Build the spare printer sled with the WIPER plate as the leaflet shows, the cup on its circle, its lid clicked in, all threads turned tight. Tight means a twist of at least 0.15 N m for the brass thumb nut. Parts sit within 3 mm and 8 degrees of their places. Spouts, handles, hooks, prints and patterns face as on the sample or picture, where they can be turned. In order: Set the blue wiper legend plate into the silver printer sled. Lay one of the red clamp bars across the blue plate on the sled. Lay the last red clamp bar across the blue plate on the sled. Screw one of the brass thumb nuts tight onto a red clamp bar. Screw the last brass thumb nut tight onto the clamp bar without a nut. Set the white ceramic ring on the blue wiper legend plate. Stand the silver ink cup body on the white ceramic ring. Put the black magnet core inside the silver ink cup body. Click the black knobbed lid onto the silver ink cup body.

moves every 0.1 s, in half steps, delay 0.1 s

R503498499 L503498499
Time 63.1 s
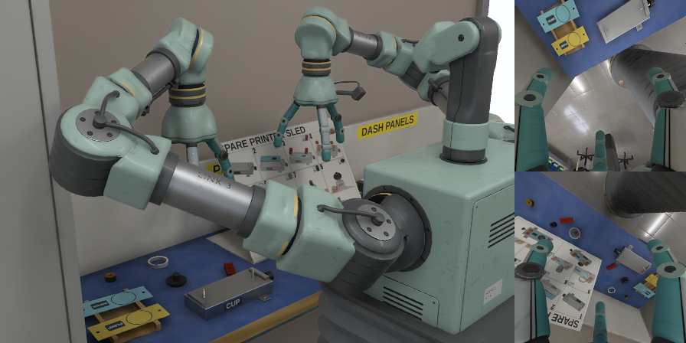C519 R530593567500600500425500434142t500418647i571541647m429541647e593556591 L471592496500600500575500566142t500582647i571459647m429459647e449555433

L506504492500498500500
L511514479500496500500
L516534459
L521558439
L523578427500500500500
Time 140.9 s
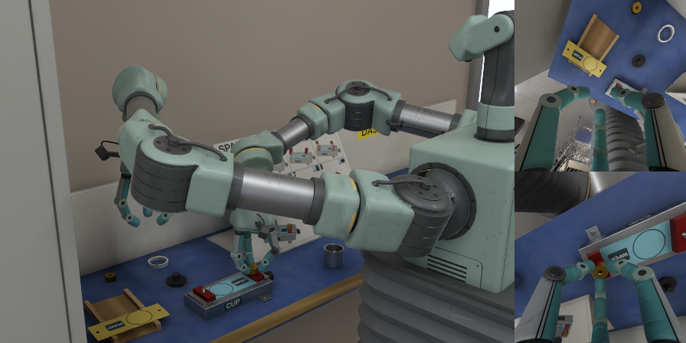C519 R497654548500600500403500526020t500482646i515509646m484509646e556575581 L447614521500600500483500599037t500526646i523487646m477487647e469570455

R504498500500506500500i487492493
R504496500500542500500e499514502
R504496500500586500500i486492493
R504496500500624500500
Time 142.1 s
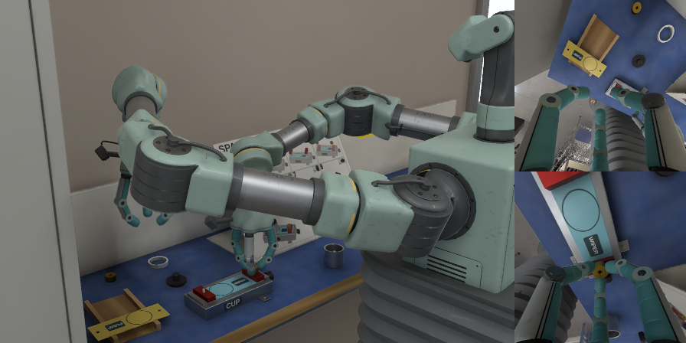C519 R497654548501600500534500594018t500483646i515509646m486508645e556578583 L447614521500600500483500599037t500526646i523487646m477487647e469570455

R504496500502656501500e500522504
R504496500502654501500
R504496500500654500500
R504496502500654500500
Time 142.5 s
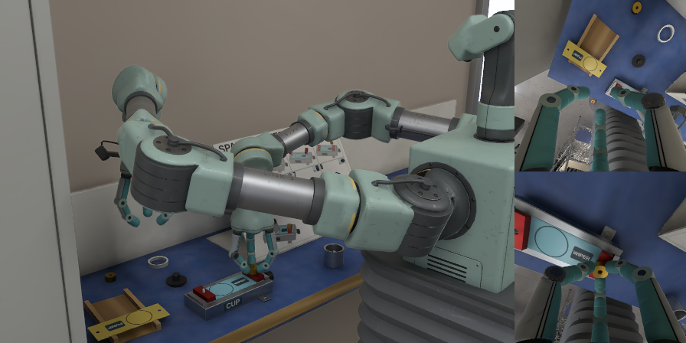C519 R497654548500600500586500551018t500483646i514508646m486508645e556580583 L447614521500600500483500599037t500526646i523487646m477487647e469570455

R504496502500656500500
R504496500500656500500
R504496500500656500500
R504496500500656500500
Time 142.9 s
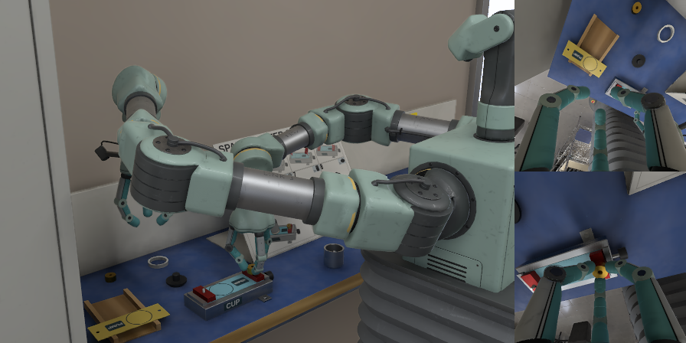C519 R497654548500600500597500475018t500483646i514509646m486508645e556583584 L447614520500600500483500599037t500526646i523487646m477487647e469570455

R504496500500654500500
R504496500500654500500i483488489
R504496500500654500500
R504496500500656500500e496532498
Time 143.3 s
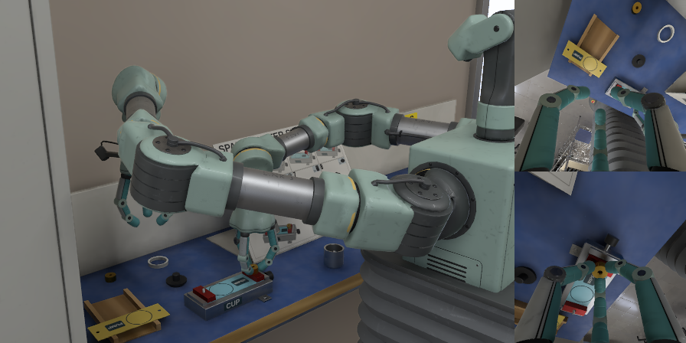C519 R497654548500600500551500414018t500483646i514508646m486508645e556586585 L447614521500600500483500599037t500526646i523487646m477487647e469570455

R504496500500656500500
R504496502500656500500
R504496500500654500500
R504496500500654500500
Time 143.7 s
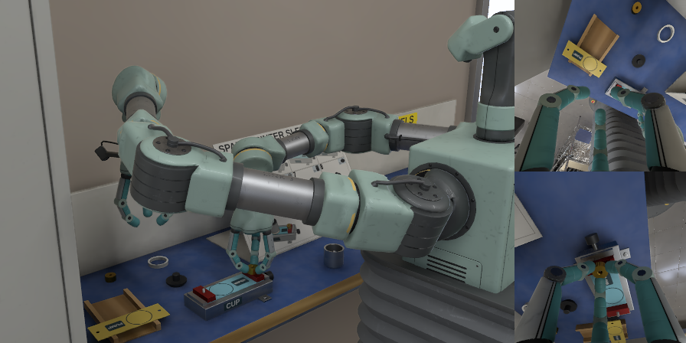C519 R497654548500600500475500403018t500483646i514508646m486508645e557590586 L447614521500600500483500599037t500526646i523487646m477487647e469570455

R504496500500648500500
R504496500500612500500
hold
R504496500500532500500
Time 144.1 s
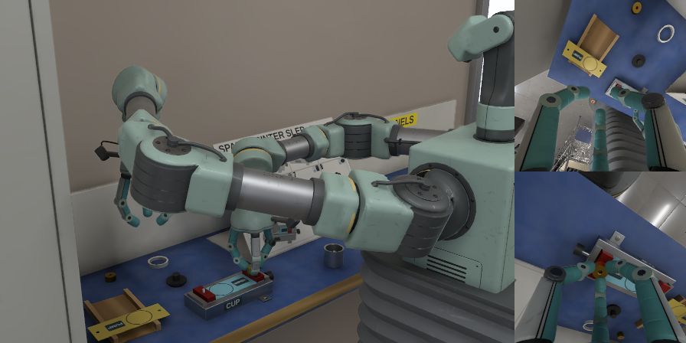C519 R497654548500600500419500442018t500483646i515508646m486509645e557594586 L447614521500600500483500599037t500526646i523487646m477487647e469570455

Ri483488489m514490492
hold
hold
hold
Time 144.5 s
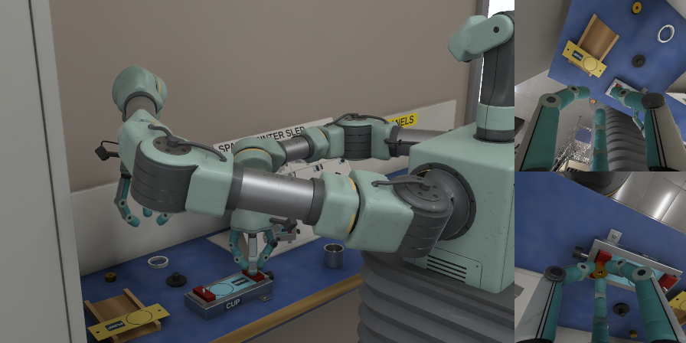C519 R497654548500600500414500449018t500483646i515508646m486509646e557594585 L447614521500600500483500599037t500526646i523487646m477487647e469570455

Rt500510495i487491492m511492494
Rt500504499i495497498m504497499
Rt500499500i501500500m499500500
Rt500498500i502501500m498501500
Rt500497499i502501499m497501499
Rt500496500i503502500m497502500
Rt500496500i504502500m496502500
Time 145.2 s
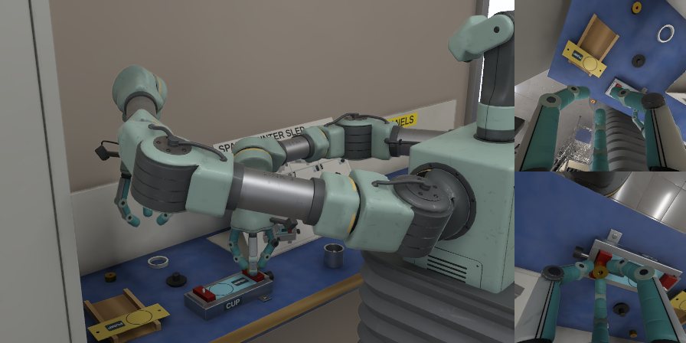C519 R497654548500600500414500449024t500480646i517510646m483510646e557594586 L447614521500600500483500599037t500526646i523487646m477487647e469570455

Rt500496501
Ri503502500m497501500
hold
R503496499500492500500
R503496499500456500500
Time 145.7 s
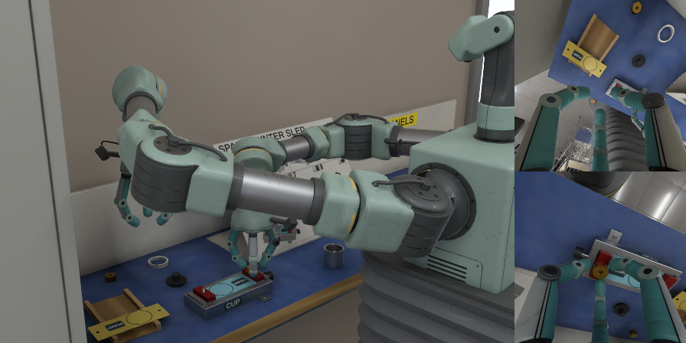C519 R497654548500600500414500449033t500475647i522512646m479512646e557594585 L447614521500600500483500599037t500526646i523487646m477487647e469570455

R503494499500414500500m500500501
R504494500500376500500
R504494502500358500500
R504494502499350502500
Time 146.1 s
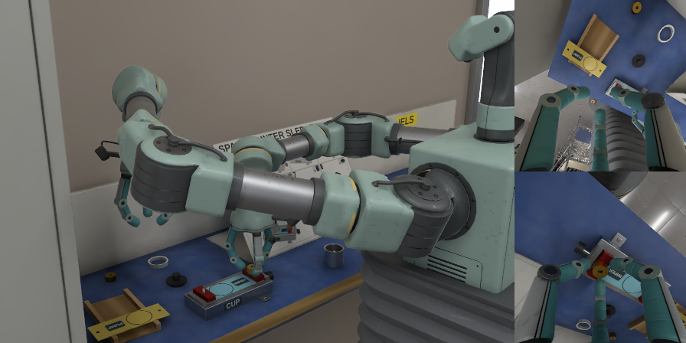C519 R497654548500600500434500425034t500475647i522513646m478512647e557592585 L447614521500600500483500599037t500526646i523487646m477487647e469570455

R504496502499346502500
R503496499500346500500
R503496499500346500500
R503496499500346500500e496484491
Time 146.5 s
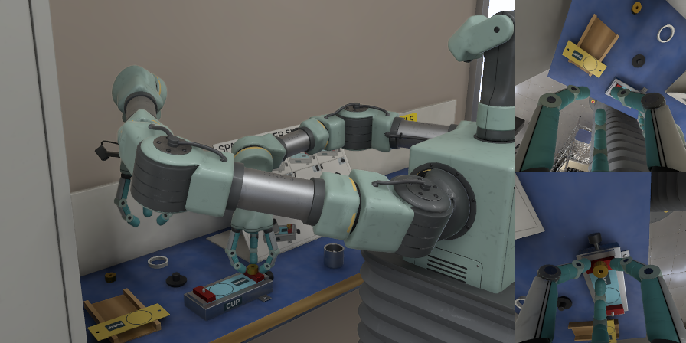C519 R497654548500600500504500400034t500475647i522513646m479512647e557587585 L447614521500600500483500599037t500526646i523487646m477487647e469570455

R503496499500344500500
R504498500500344500500
R504498500500344500500
R504498500499346502500
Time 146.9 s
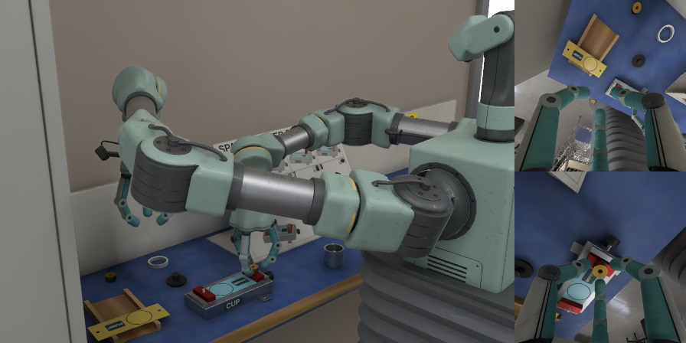C519 R497654548500600500574500432034t500475647i522513646m479512647e556584585 L447614521500600500483500599037t500526646i523487646m477487647e469570455

R503496499499346502500
R503496499499346502500
R502496501500344500500
R503496499500344500500
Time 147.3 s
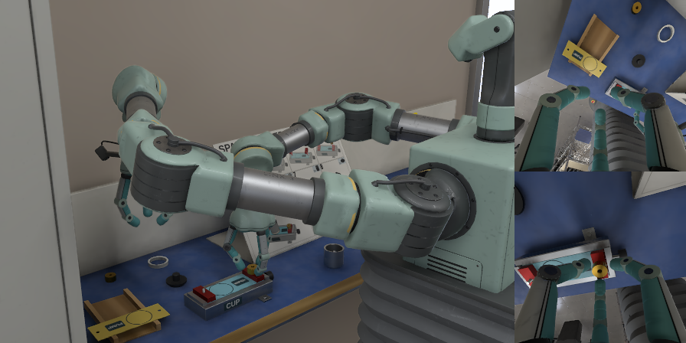C519 R497654548500600500600500504034t500475647i522513646m479512647e556581584 L447614521500600500483500599037t500526646i523487646m477487647e469570455

R504498500500344500500
R504498500500346500500
R504498500500346500500
R504498502500346500500
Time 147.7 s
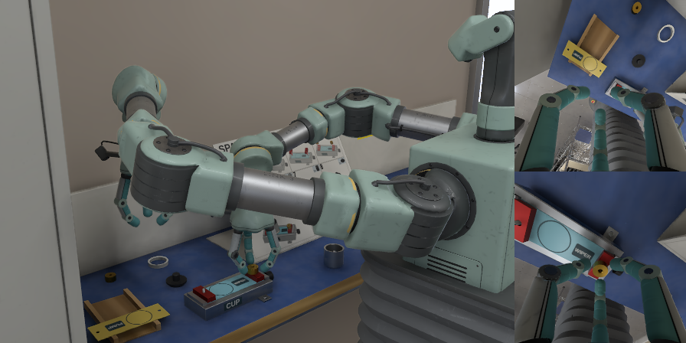C519 R497654548500600500560500580034t500475647i522513646m479512647e556578583 L447614521500600500483500599037t500526646i523487646m477487647e469570455

R503496499499344502500
R502496501499344502500
R503496499499344502500
R504498500500346500500
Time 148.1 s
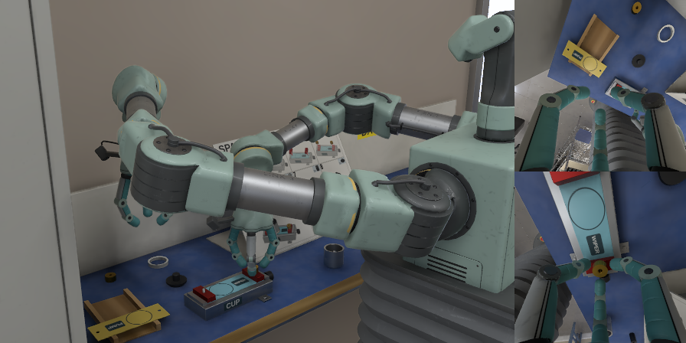C519 R497654548500600500496500600034t500475647i522513646m479512647e556577582 L447614521500600500483500599037t500526646i523487646m477487647e469570455

R504500500500346500500
R504500500500346500500
R503500499500352500500
R503500499500388500500
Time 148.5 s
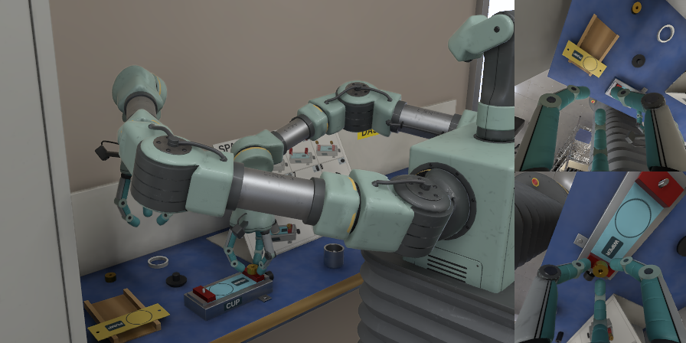C519 R497654548500600500427500568034t500475647i522513646m479512647e556575582 L447614521500600500483500599037t500526646i523487646m477487647e469570455

R503498499500430500500
hold
hold
hold
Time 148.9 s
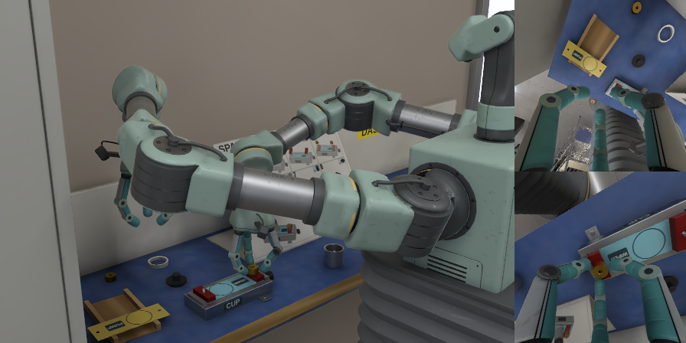C519 R497654548500600500403500526034t500475647i522513646m479512647e556575581 L447614521500600500483500599037t500526646i523487646m477487647e469570455

hold
hold
R504500500t500504500i497498501m505498500
Rt500505500i492495501m505497500
Rt500505500i496498500m505497500
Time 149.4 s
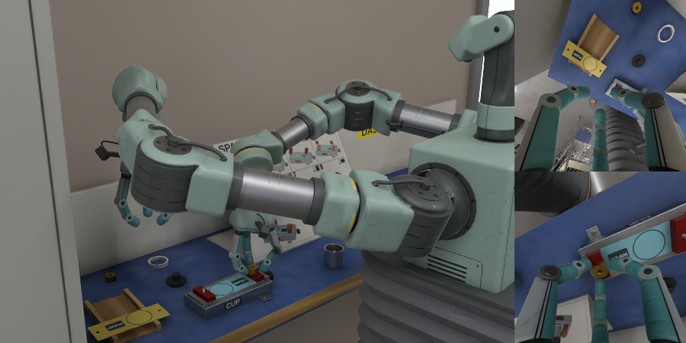C519 R497654548500600500403500524030t500477647i521512647m481511647e556575581 L447614521500600500483500599037t500526646i523487646m477487647e469570455

R504500500500508500500t500505500i494497500m505497500
R504498500500544500500t500503499i495498498m504498498e497514501
R503498499500586500500t500509496i487492493m512493493
R503498499500624500500t500514492i480488487m520488487
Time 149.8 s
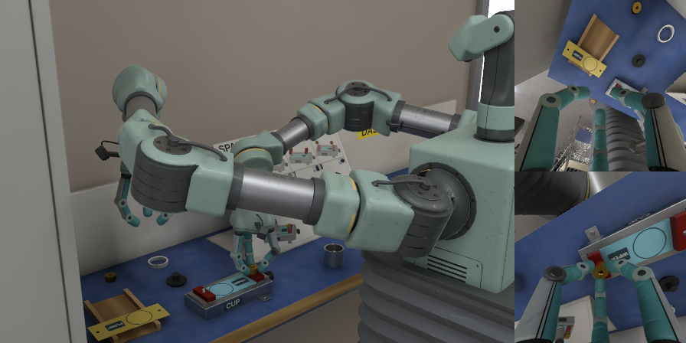C519 R497654548500600500408500539019t500482646i516508647m485509647e556576582 L447614521500600500483500599037t500526646i523487646m477487647e469570455

R503496499500642500500t500511494i483491490m516490490
R504496500500650500500t500511495i482493491m515489491
R504496500500654500500t500513494i480492490m517488490
R504496500502654501500t500514493i479492488m518487488
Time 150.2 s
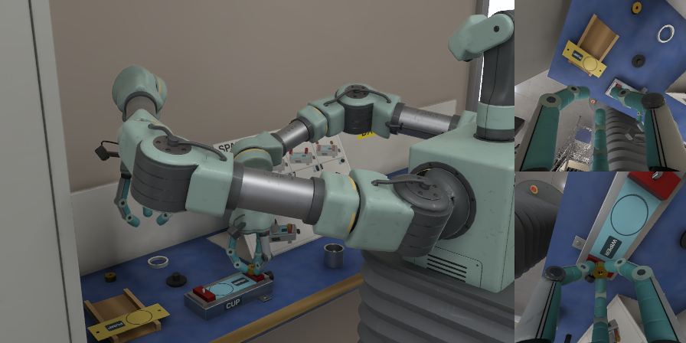C519 R497655548501600500448500586018t500483646i515507646m486509646e556577582 L447614521500600500483500599037t500526646i523487646m477487647e469570455

R503496499502656501500m518487489
R503496499502656501500t500513493i478493488m517487489
R503496499500656500500e499518502
R502496501500656500500t500516492i474493485m518484487
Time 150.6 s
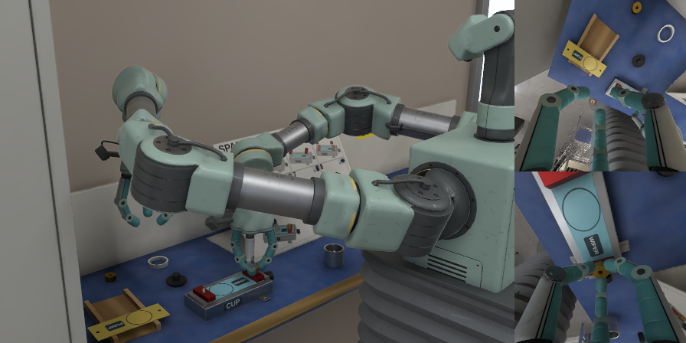C519 R497655548500600500524500597017t500484645i517505646m487510646e556578582 L447614521500600500483500599037t500526646i523487646m477487647e469570455

R502496501500656500500t500517491i471493483m520482485
R504494502500656500500t500518490i469494481m520480483
R503494504500652500500i468496482m518479484
R503494504500628500500i467499483m515476485
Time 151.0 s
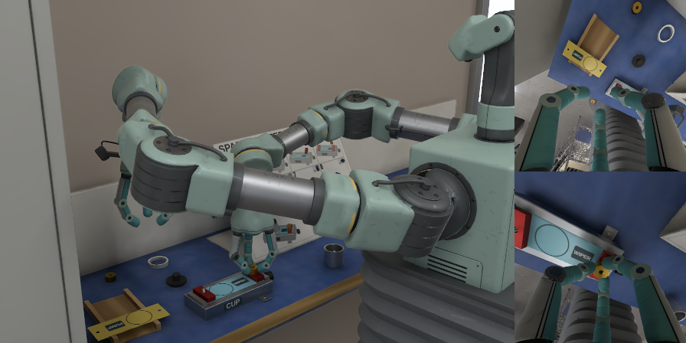C519 R497655547500600500585500552017t500484645i517501645m491513645e556580583 L447614520500600500483500599037t500526646i523487646m477487647e469570455

R504494500500598500500i469502484m514474485e499520502
R505494498502574501500i470504485m512471484
R507494495500560500500t501516491i474508487m511469484
R505494494500554500500t501515492i476510489m509467485
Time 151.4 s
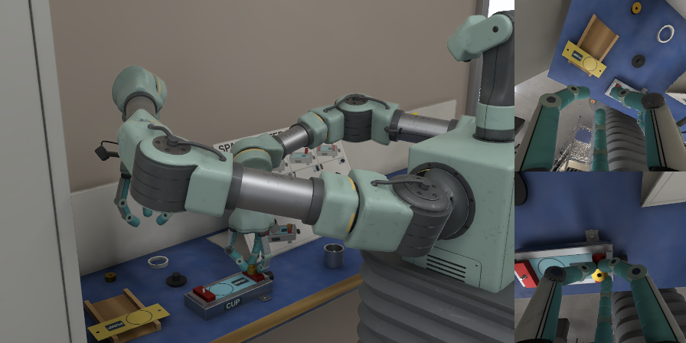C519 R497655549500600500600500499014t500485645i512497643m493516645e556583584 L447614521500600500483500599037t500526646i523487646m477487647e469570455

R505494494500552500500t501515492i477511490m508468486
R504496497500492500500t501515492i478512491
Rt501515492m508468486
hold
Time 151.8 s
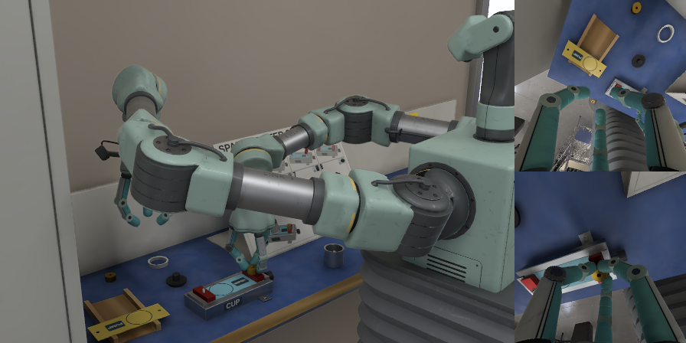C519 R497655549500600500599500486014t500485645i511498643m493516645e556583585 L447614521500600500483500599037t500526646i523487646m477487647e469570455

R504496497
hold
R504498500500502500500
hold
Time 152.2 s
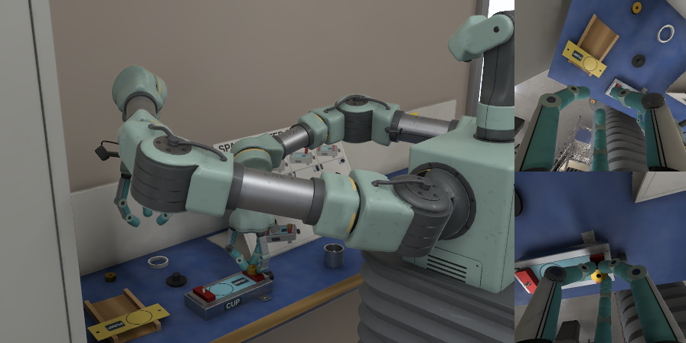C519 R497655549501600500600499496014t500485645i511499643m491516645e556583584 L447614521500600500483500599037t500526646i523487646m477487647e469570455

hold
hold
R504498500500500500500
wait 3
Rt501514493i482506492m512473486
Rt500506497i492502497m505487495
Rt500499500i500501500m499500500
Rt500498500i501502500m498501500
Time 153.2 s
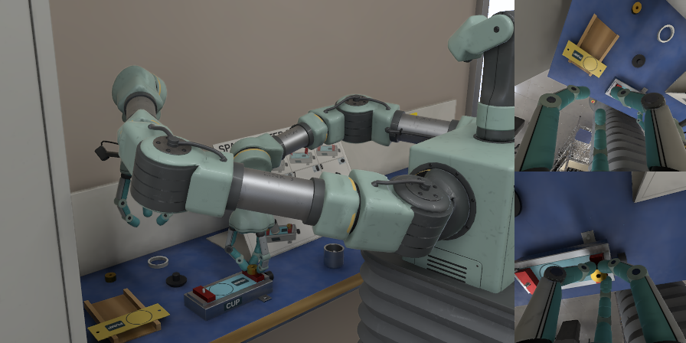C519 R497655549501600500600499495016t500484645i512498643m491517645e556583585 L447614520500600500483500599037t500526646i523487646m477487647e469570455

Rt500497500i502503500m497501500
Rt500497500i503504500m496501500
Rt500494501i508509502m493500501
R503496499i508510502m491497501
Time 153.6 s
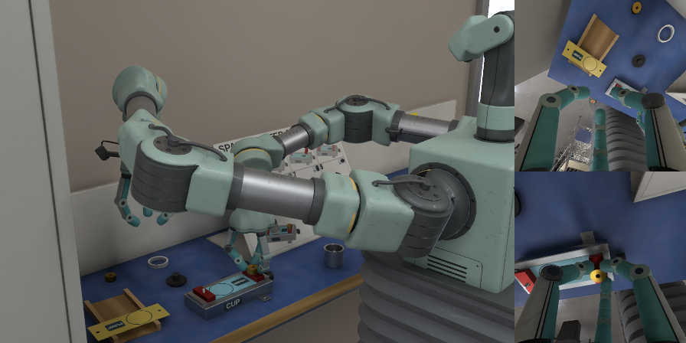C519 R497655549501600500600499495021t500480645i514501643m488518645e556583585 L448614521500600500483500599037t500526646i523487646m477487647e469570455

Ri506509502m493496501
Ri503506502m495498501
R503496499500498500500m497497501
R504496497501470503500t500499501
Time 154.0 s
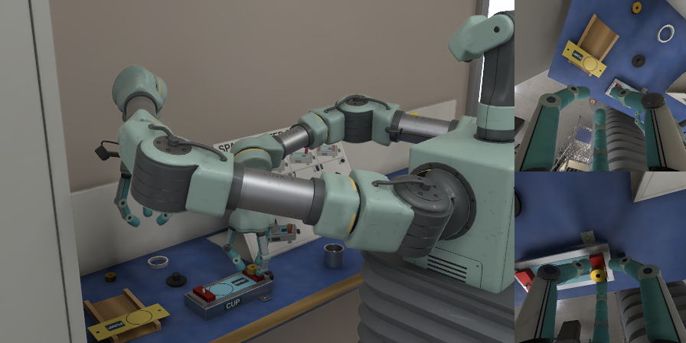C519 R497655549501600500600499495032t500476646i521511646m480515646e556583585 L447614521500600500483500599037t500526646i523487646m477487647e469570455

R504494493501432503500
R504492491499396502500m499499500
R503490490499374502500
R504492493499366502500
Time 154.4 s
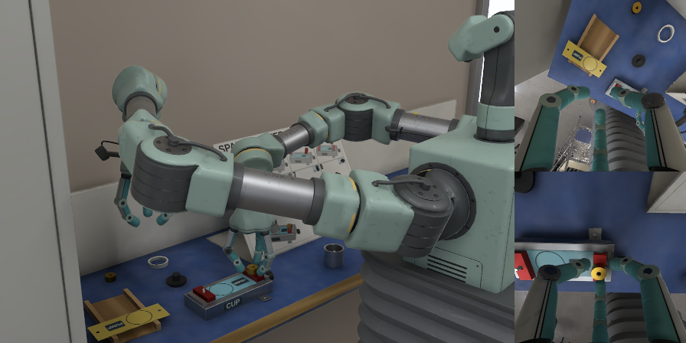C519 R497654548500600500596500527034t500475647i522512647m478512647e556582584 L447614521500600500483500599037t500526646i523487646m477487647e469570455

R503494495499362502500
R504496497500362500500
R504496500500360500500
R504496500500360500500
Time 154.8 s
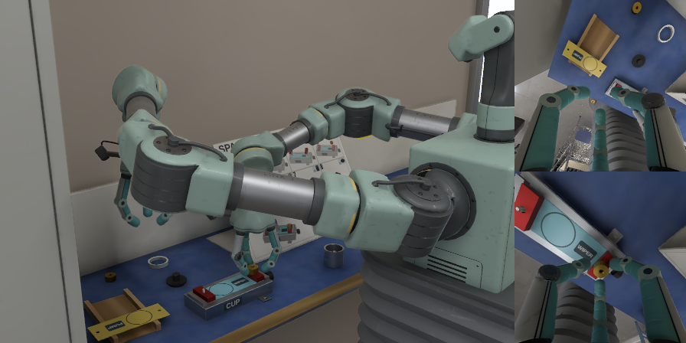C519 R497654547500600500550500587034t500475647i522512647m478512647e556578583 L447614521500600500483500599037t500526646i523487646m477487647e469570455

R504498500500360500500
R503500499499362502500
R503500499499362502500
R503500499500390500500
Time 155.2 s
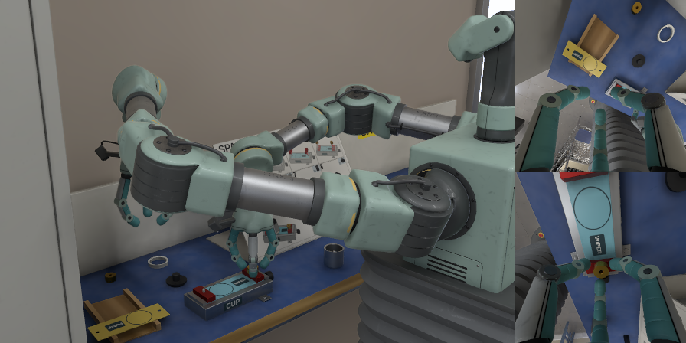C519 R497654547500600500490500599034t500475647i522512647m478512647e556577582 L447614521500600500483500599037t500526646i523487646m477487647e469570455

R504498500500426500500
hold
hold
hold
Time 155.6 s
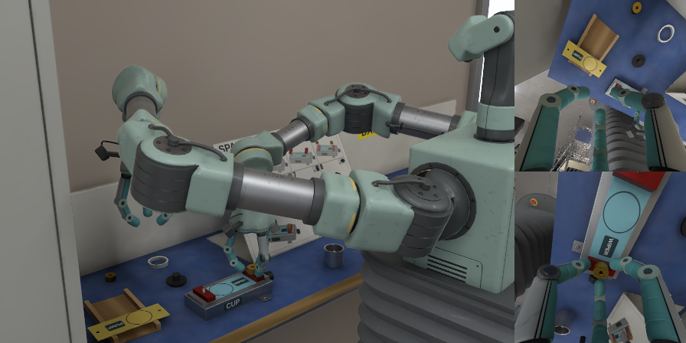C519 R497654547500600500452501587034t500475647i522512647m478512647e556576582 L447614521500600500483500599037t500526646i523487646m477487647e469570455

hold
R502498501t500503500i498500500m502500500
Rt500506500i496498500m504498500
R501498503t500506500i496498500m504498500
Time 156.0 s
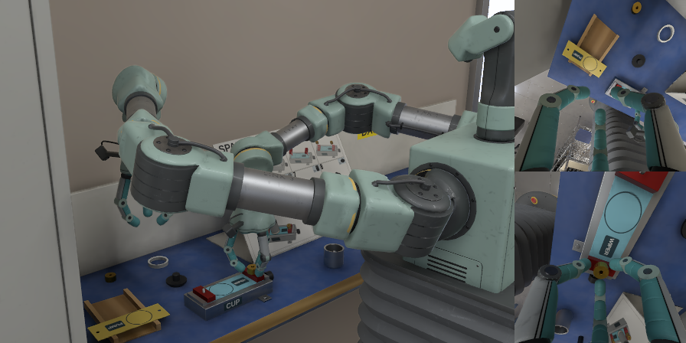C519 R497654547500600500451501587032t500477647i521512647m479512647e556576582 L447614521500600500483500599037t500526646i523487646m477487647e469570455

R502498501500506500500t500506500i496498500m504497500
R502498501500530500500t500504500i496498500m504497500
R503498499500560500500t500501499i496498500m504498500
R502498501500586500500t500505498i495497498m505497498
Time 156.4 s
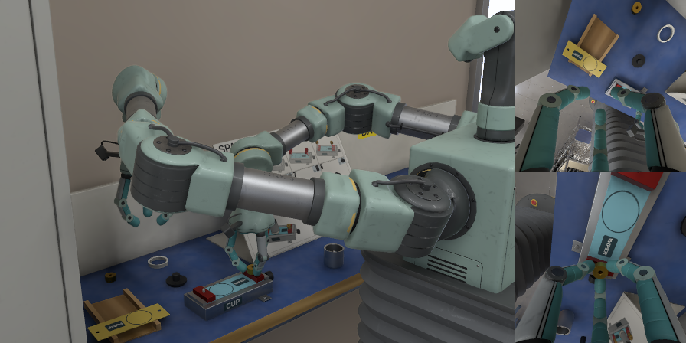C519 R497654547501600499460501592021t500482647i516509647m484510647e556577582 L448614521500600500483500599037t500526646i523487646m477487647e469570455

R503498499500600500500t500512494i488493493m513492493e499516502
R504498500500606500500t500518491i481490488m519487487
R504498500502608501500t500516492i482492489m517486488
R503496499502608501500i481494489m515484488
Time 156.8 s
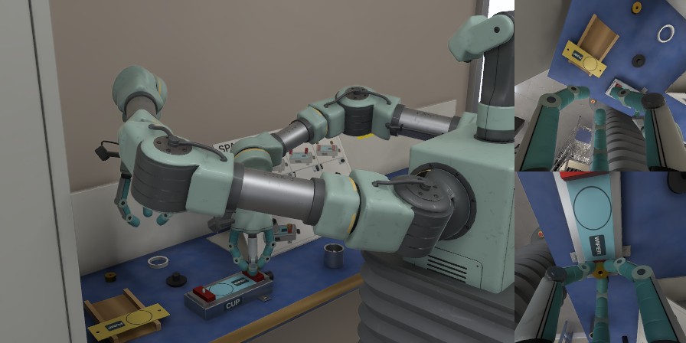C519 R497655547501600499511501599017t500484646i517504645m488512645e556578583 L447614521500600500483500599037t500526646i523487646m477487647e469570455

R502496501502608501500t500516491i477496488m514482488
R501496503500608500500i475498488m512480489
R502496501500606500500t500517491i475501488m511478488
R504494500500590500500i475503488m511475487
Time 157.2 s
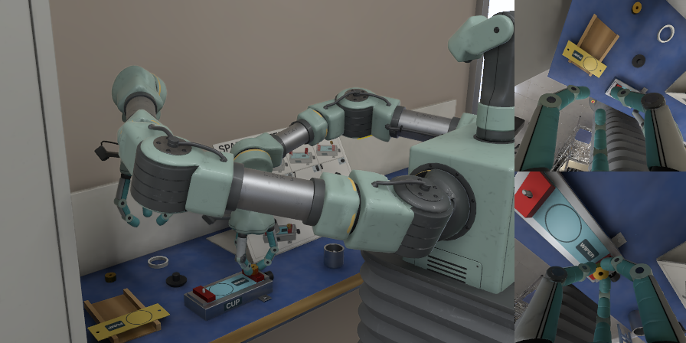C519 R496655547500600499560500580017t500485645i516500644m491516645e556579583 L447614521500600500483500599037t500526646i523487646m477487647e469570455

R506494501500570500500i475505489m510472487
R504496500500496500500t501517491i475506489m508470487
Rt501517491i476509490m507469487
Rt501518491i478511491
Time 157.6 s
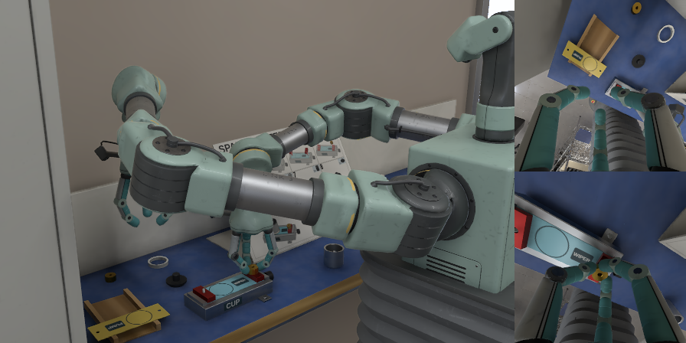C519 R496655548500600499575500566015t500485645i513499643m492516644e556580583 L447614521500600500483500599037t500526646i523487646m477487647e469570455

R507496495500484500500
hold
R509496496500498500500t501517491
R509496496500516500500t501516491i480508492m509471487
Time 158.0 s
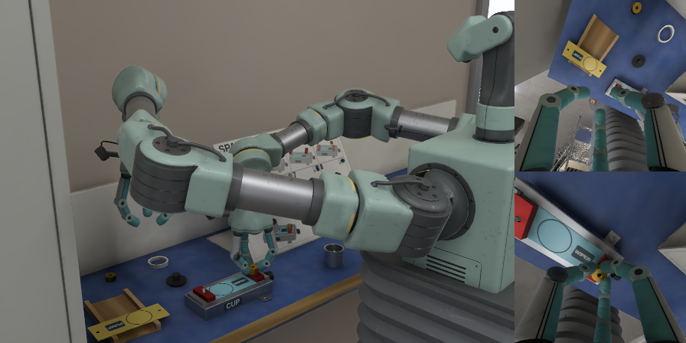C519 R496655548500600500568500573015t500485646i512502644m489516645e556579583 L447614521500600500483500599037t500526646i523487646m477487647e469570455

R509496496500540500500
R509496496500560500500t501516491i481508492m509472488
R507498495498572499500t501515491
R508498493498560499500t501515492
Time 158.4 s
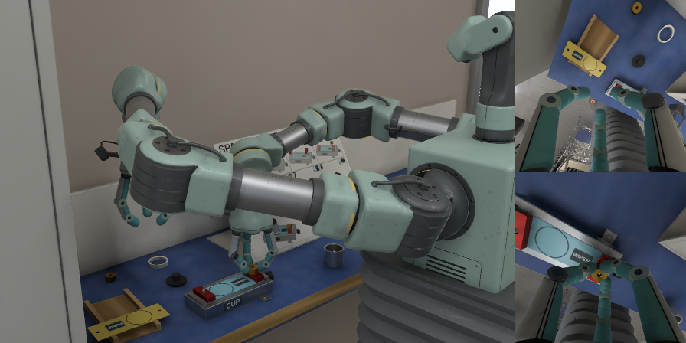C519 R496655548499600500580500560015t500485646i512501643m490516645e556580583 L447614521500600500483500599037t500526646i523487646m477487647e469570455

R504496500500496500500t501515492i482509493
Rt501515492
Rt501515492
Rt501515492m506471489
